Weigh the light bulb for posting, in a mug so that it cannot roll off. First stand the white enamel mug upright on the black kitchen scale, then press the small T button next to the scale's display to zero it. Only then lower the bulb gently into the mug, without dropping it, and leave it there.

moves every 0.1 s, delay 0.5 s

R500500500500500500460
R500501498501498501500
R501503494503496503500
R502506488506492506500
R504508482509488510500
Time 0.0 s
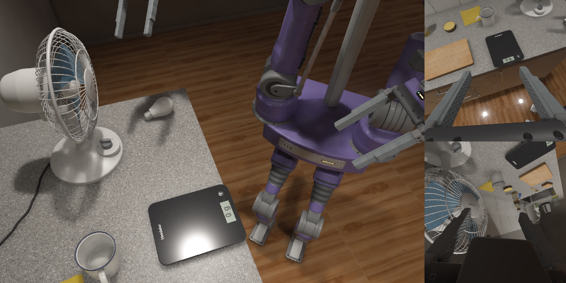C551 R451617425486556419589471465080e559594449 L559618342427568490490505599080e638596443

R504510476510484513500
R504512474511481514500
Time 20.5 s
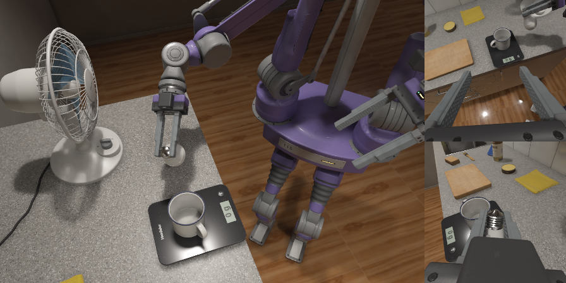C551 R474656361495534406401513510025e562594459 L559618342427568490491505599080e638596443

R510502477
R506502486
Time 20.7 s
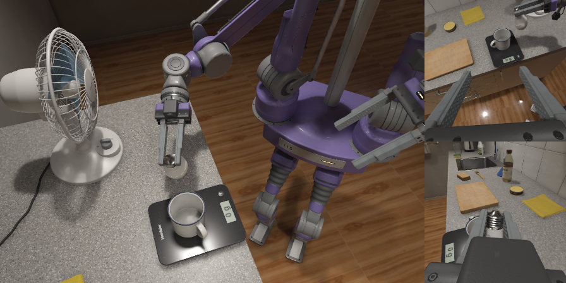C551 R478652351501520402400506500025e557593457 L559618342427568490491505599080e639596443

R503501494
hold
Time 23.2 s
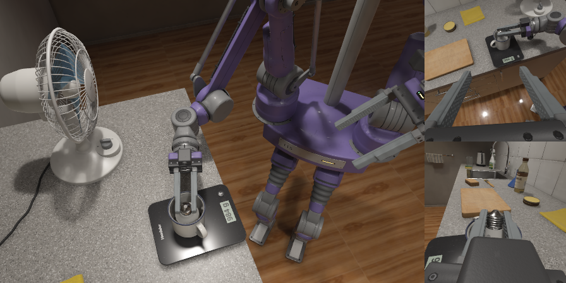C551 R485672336506509401400500494025e536598441 L559618342427568490491505599080e638596443

hold
hold
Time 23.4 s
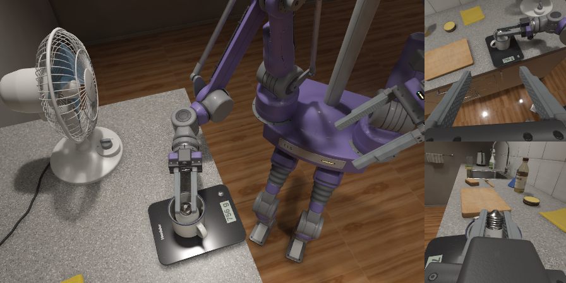C551 R485672336506510401400500494025e537597441 L559618342427568490491505599080e638596443

hold
R500500500500500500515
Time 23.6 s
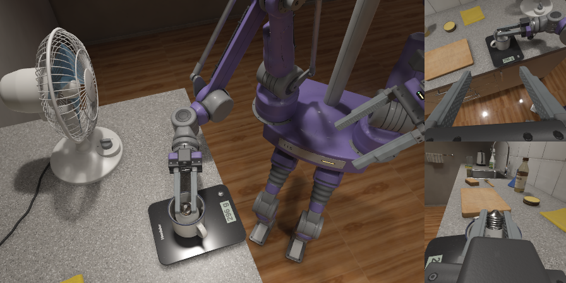C551 R485672336506510401400500494025e537597441 L559618342427568490491505599080e638596443

hold
hold
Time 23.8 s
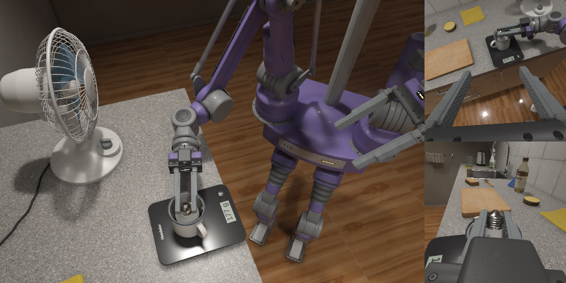C551 R485672336506510401400500494025e537597441 L559618342427568490491505599080e638596443

hold
hold
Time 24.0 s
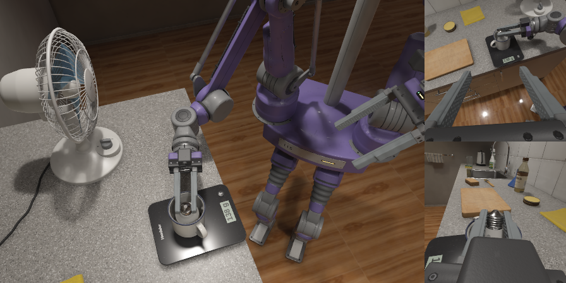C551 R485672336506510401400500494025e537597441 L559618342427568490491505599080e638596443

R500498501
R500495503
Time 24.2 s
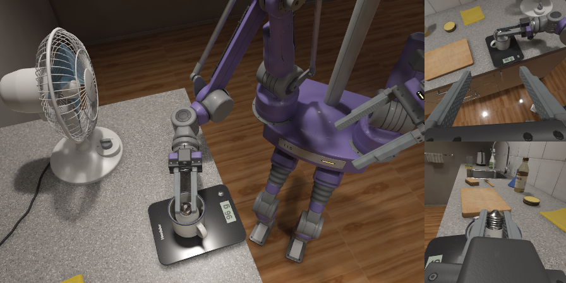C551 R485672336506510401400500494029e537597441 L559618342427568490491505599080e638596443

R500489505
R500483508500500500540
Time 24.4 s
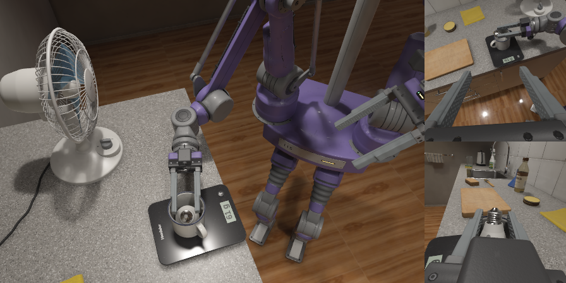C551 R485672336506510401400500494040e537597441 L559618342427568490491505599080e638596443

R499478514
R499474520
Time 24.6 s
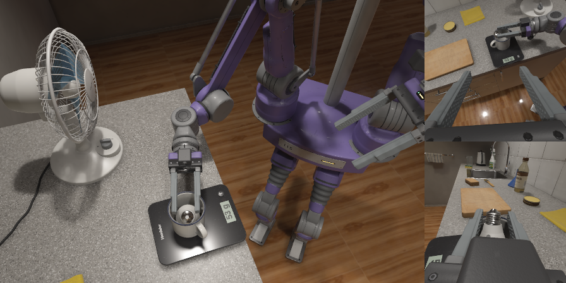C551 R485671336506510401400500494040e537597442 L559618342427568490491505599080e638596443

R499471527500500500500
R499470531
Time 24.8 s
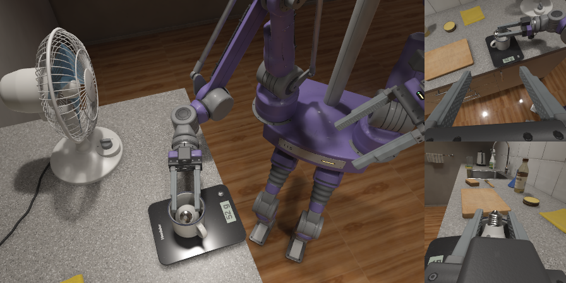C551 R485669337506510401400500494040e539597443 L559618342427568490491505599080e638596443

R499473531
R499478526
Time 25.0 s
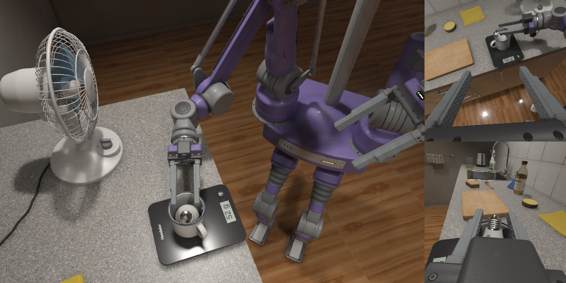C551 R485664340506510401400500494045e543595447 L559618342427568490491505599080e638596443

R499484518
R499490511
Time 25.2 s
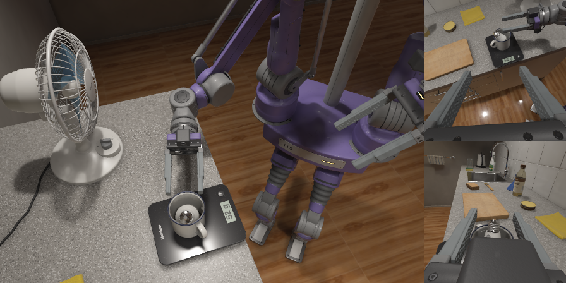C551 R485658346506510401400500494074e550594452 L559618342427568490491505599080e638596443

R499496505
R499499501
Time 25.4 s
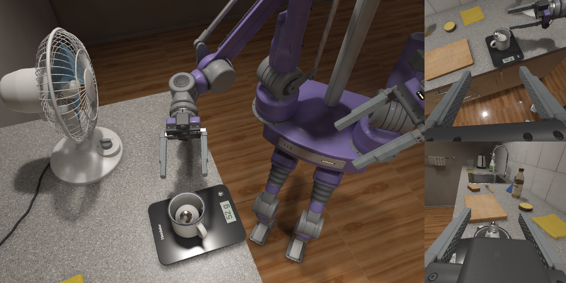C551 R485652353506511401400500494080e557593457 L559618342427568490491505599080e638596443

R500500500
hold
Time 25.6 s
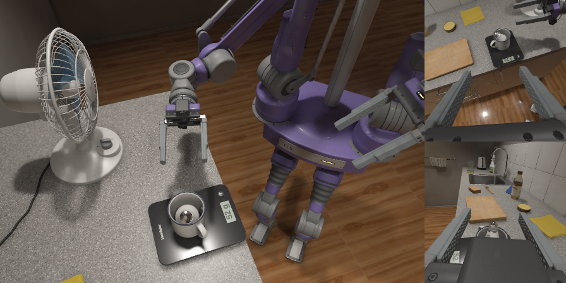C551 R484648357506510401400500494080e561593458 L559618342427568490491505599080e638596443

hold
hold
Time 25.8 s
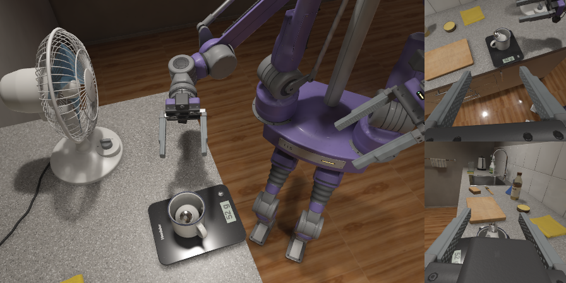C551 R484647359506510401400500494080e562593459 L559618342427568490491505599080e638596443

hold
hold
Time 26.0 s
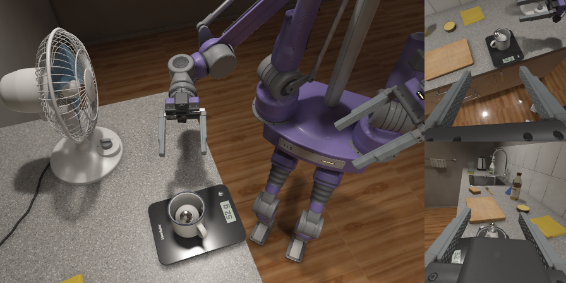C551 R484647359506510401400500494080e562593459 L559618342427568490491505599080e638596443

hold
hold
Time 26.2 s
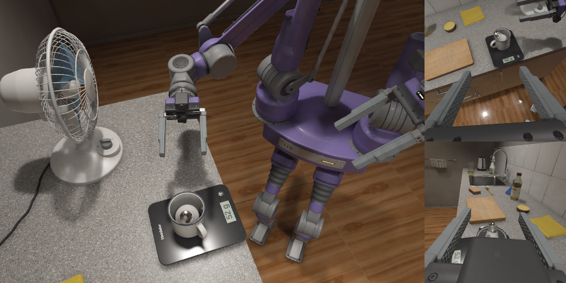C551 R484647359506510401400500494080e562593459 L559618342427568490491505599080e638596443

hold
hold
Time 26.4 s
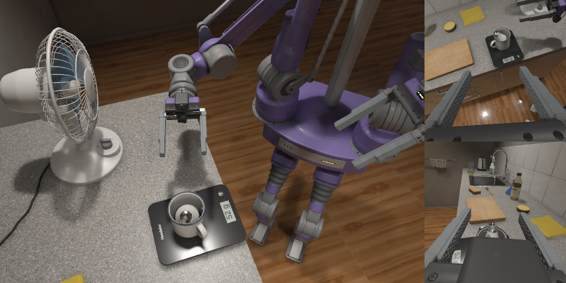C551 R484647359506510401400500494080e562593459 L559618342427568490491505599080e638596443

hold
hold
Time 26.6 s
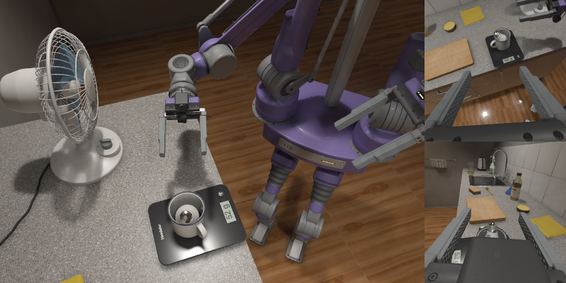C551 R484647359506510401400500494080e562593459 L559618342427568490491505599080e638596443

done
